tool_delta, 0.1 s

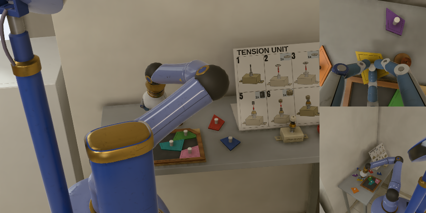R -82 932 1461, -9 90 43, 94 22 -27, 10, tips 0 -14 146, 11 5 146, -11 7 146. Camera 994, -4 52 85, 100 7 0

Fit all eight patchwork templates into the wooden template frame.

R496504495492504518490t500505498i495496497m507496496
